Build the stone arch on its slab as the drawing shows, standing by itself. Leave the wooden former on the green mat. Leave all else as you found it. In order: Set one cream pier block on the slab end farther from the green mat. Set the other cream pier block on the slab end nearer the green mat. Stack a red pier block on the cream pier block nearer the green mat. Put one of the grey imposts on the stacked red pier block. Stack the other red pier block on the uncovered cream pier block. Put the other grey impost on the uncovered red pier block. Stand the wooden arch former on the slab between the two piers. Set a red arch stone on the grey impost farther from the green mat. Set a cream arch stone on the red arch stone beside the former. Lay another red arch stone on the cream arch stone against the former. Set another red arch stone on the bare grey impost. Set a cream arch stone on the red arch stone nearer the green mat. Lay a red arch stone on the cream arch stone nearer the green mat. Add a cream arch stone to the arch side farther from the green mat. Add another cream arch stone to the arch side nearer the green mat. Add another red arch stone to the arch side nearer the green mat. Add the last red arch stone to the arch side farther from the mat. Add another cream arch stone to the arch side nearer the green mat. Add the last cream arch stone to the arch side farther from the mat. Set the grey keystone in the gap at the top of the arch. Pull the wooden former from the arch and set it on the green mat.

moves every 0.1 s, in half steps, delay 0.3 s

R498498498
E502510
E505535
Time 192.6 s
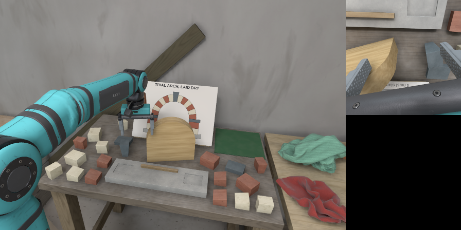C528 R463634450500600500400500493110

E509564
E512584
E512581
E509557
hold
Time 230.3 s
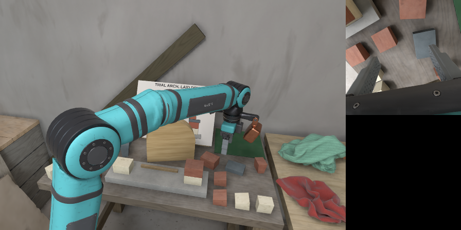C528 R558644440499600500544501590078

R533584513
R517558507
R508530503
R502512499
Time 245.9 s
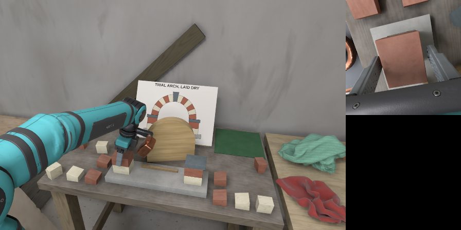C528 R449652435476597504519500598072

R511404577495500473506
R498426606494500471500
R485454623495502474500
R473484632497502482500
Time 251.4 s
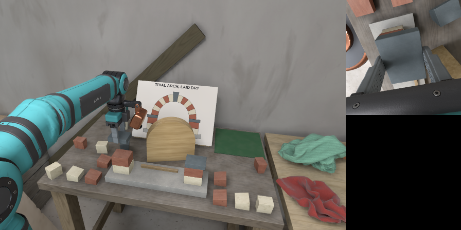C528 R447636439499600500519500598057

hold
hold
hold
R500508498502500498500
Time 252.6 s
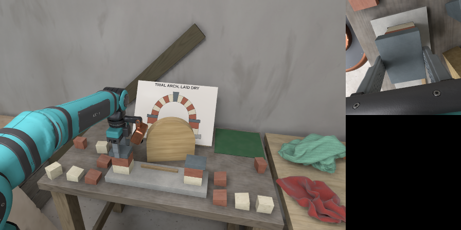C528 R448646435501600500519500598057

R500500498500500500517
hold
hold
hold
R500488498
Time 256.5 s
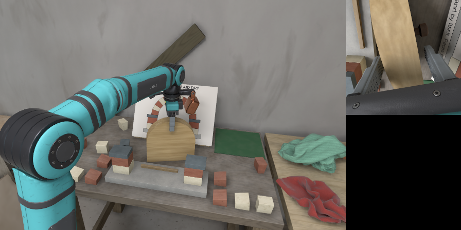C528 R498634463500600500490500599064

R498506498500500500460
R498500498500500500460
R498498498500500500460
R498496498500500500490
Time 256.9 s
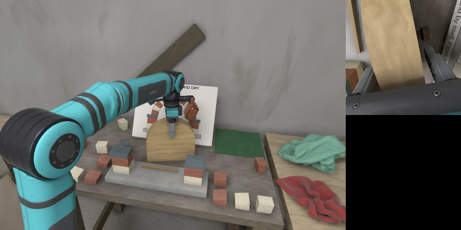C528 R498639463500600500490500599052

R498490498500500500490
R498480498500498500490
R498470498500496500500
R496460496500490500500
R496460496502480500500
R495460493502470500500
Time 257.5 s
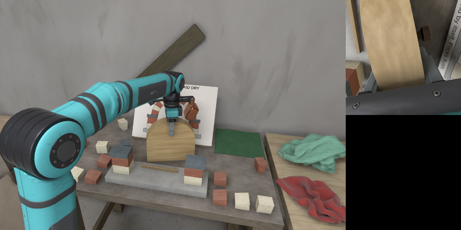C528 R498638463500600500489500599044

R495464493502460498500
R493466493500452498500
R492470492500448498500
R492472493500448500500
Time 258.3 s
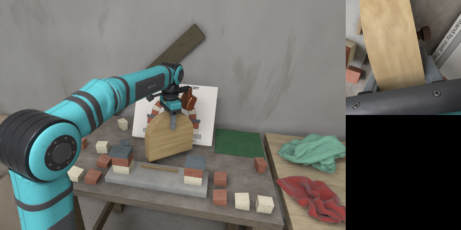C528 R496629462500600500448500586044

R492476491502448501500
R493476490501448499500
R492476491502448499500
R493476490500446500500
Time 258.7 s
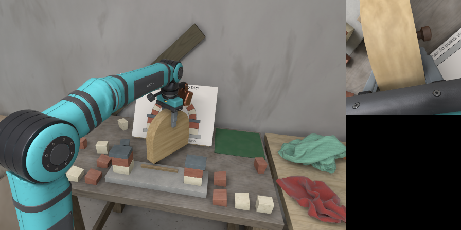C528 R496627461500600500425500566044

R491476489500446500500
R492478489500446500500
R492478488500448500500
R493480486500448500500
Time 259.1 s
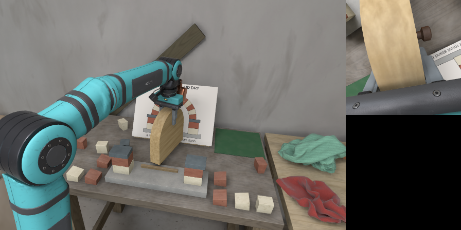C528 R495624459500600500409500541044

R493484483500448500500
R492490481500446500500
R492496481500446500500
R491498482500446500500
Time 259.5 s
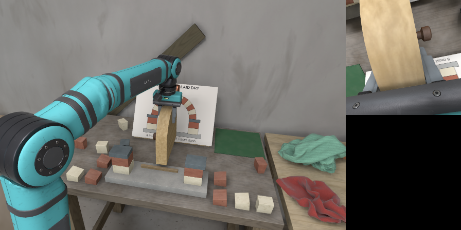C528 R494622458500600500401500512044

R491500484500448500500
R492498483500448500500
R491498482500448500500
R492498483500446500500
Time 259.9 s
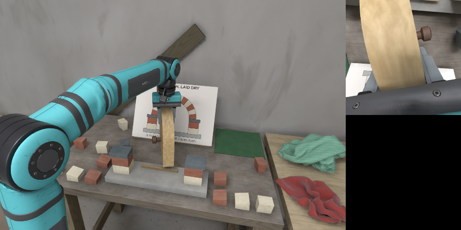C528 R493623455500600500402500482044

R493498485500446500500
R493498486500446500500
R491498486500446500500
R491498485500448500500
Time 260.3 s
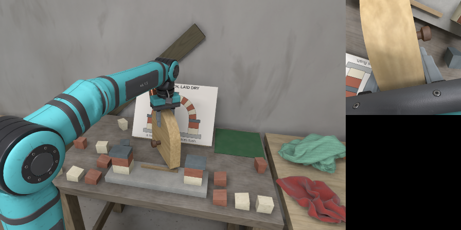C528 R492624453500600500412500453044

R492498484500448500500
R492498485500448500500
R493498484500446500500
R491498484500446500500
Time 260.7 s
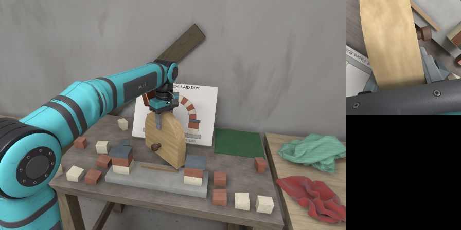C528 R490625451500600500430500429044

R493498483500446500500
R491498482500450500500
R492498484500454500500
R493496483500462500500
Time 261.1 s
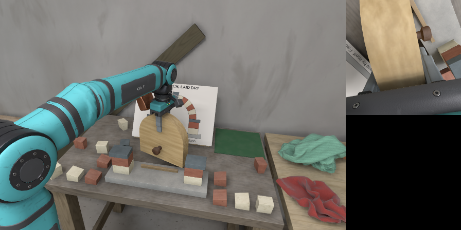C528 R490626449500600500454500411044

R493496486500472500500
R494494485500482500500
R495494489500490500500
R496494493500494500500
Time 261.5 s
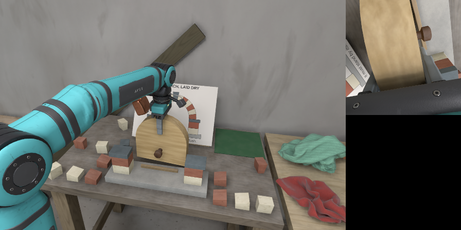C528 R489626446500600500476500403044

hold
hold
hold
R497492486
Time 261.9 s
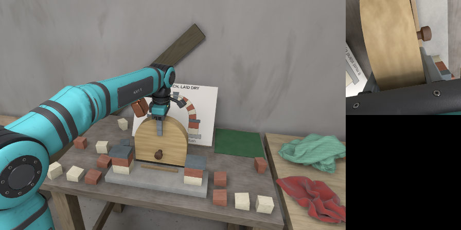C528 R488627445500600500481500402044

R494492471
R490490447
R484490430
R482492420
R482496418
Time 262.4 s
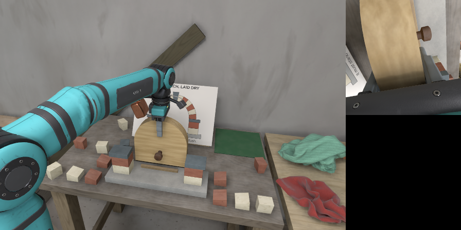C528 R488627442500600500481500402044

R484498428
R487500441
R490508459
R495516474
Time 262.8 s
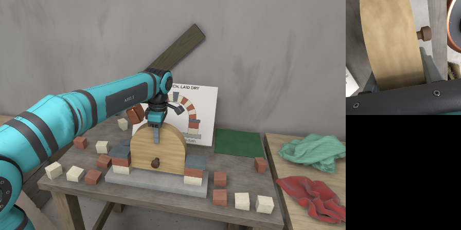C528 R485627429500600500481500402044

R497518486
R499514494
R500508498
R500502498
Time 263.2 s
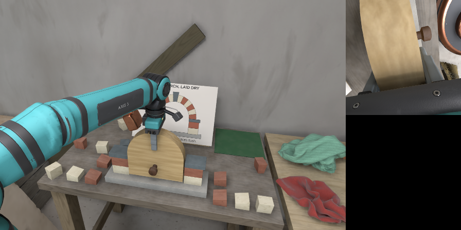C528 R484630424500600500481500402044

hold
hold
R500492498
hold
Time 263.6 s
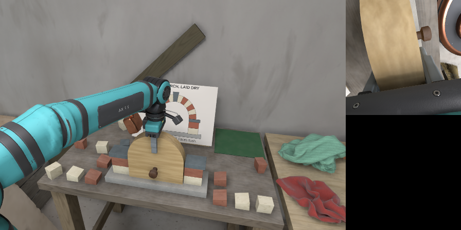C528 R484632424500600500481500402044

hold
hold
R498498498500500500516
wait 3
R500498498
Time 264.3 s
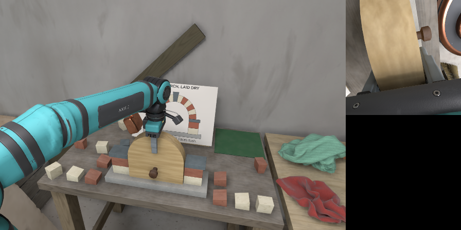C528 R484632424500600500481500402060

R500484498
R500466498
R500432498
R498398498
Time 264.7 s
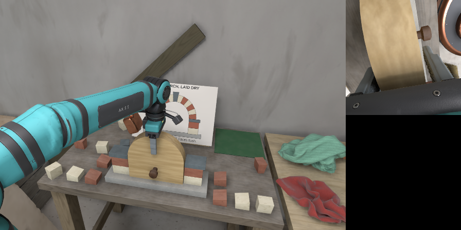C528 R484632424500600500481500402060

R486378503
R469372508500500500510
R437390520500500498500
R407410533499500496500
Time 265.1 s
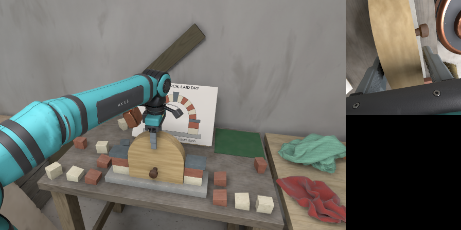C528 R484621424500600500481500402060

R380446544499500494500
R367480549499500494500
R365516549498500492500
R367542549498500492500
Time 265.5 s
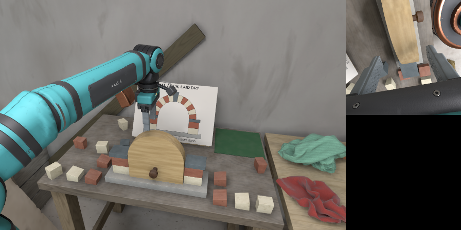C528 R475604428501600500481500402070

R372566546498500492500
R378582545500498492500
R388594541500498490500
R395602537500500490500
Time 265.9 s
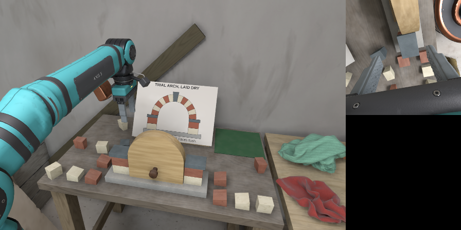C528 R454606436507600498480500402070

R405612535498500490500
R413620533498500488500
R425630531498500488500
R436634527498500488500
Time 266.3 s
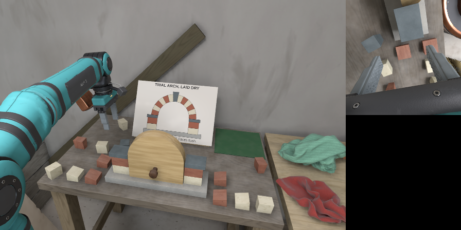C528 R436621443513599498481500402070

R453634521498500488500
R469628516498498490500
R484604509
R493576504501500496500
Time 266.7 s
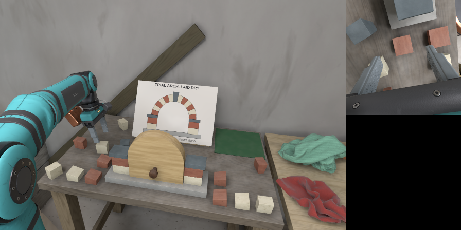C528 R424641448520598496480500402070

R500542500
hold
R502506500
hold
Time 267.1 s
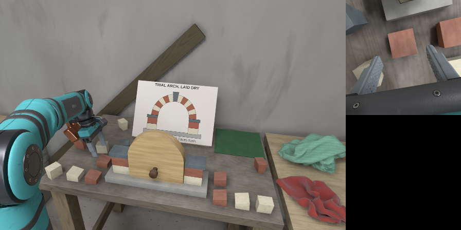C528 R421658450524597495481500402070

hold
hold
R504516497
R509534496
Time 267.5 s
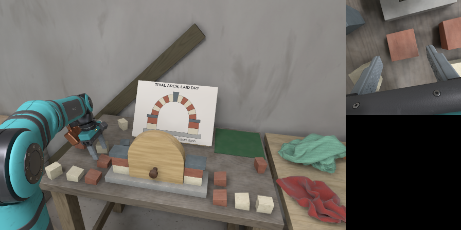C528 R421660450524597495481500402070

R513550495
R515554495
R513548495
R509540496
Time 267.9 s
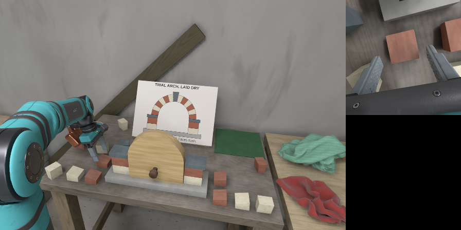C528 R423664450524597495481500402070

R507526496
R504516497
hold
hold
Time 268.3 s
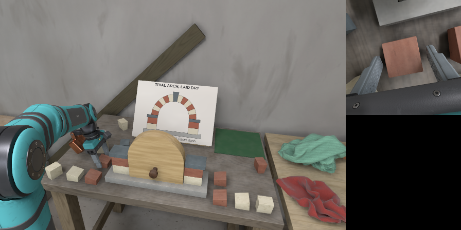C528 R424671450524597495481500402070

hold
R502498498500500502471
hold
hold
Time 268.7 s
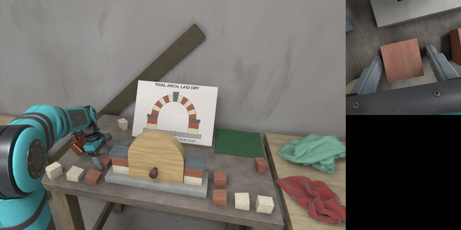C528 R425673450524597496481500402070

hold
R500496500
R500482500
R500460498
R501422496
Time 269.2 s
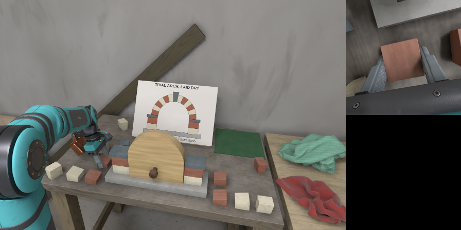C528 R425673450523597495481500402050

R503388493
R510364490
R519354482
R535356471
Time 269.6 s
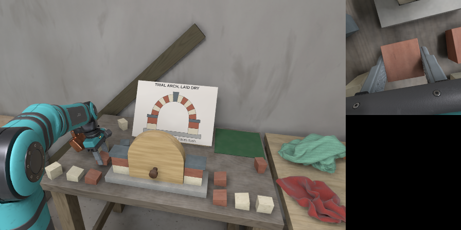C528 R425663450523597496481500402050

R551364461500502498500
R576388450
R597418442
R607462442
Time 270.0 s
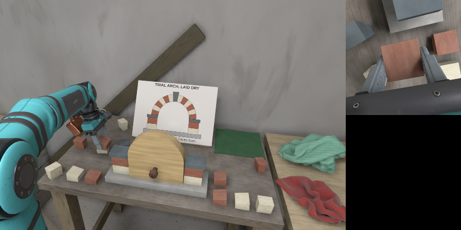C528 R429641446523597496481500402050

R603500446
R580524461
R552532475
R526524488
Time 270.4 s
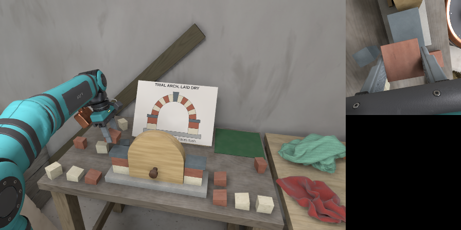C528 R445632437523597496480500402050

R511512494
hold
hold
hold
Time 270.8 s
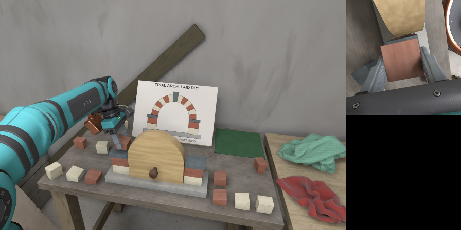C528 R451636435524597495480500402050

R504506497
R507514496
R507518496500500502500
R507516496
R505512497
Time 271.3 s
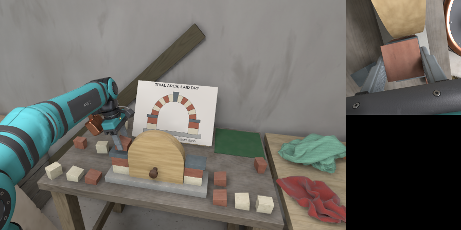C528 R452637434524597495480500402050

R504508497
R500504498
R500502498
hold
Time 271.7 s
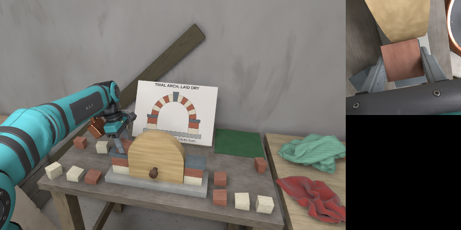C528 R453640434523597495480500402050

hold
hold
R502496498
R502498498
hold
hold
R502500498500500500516
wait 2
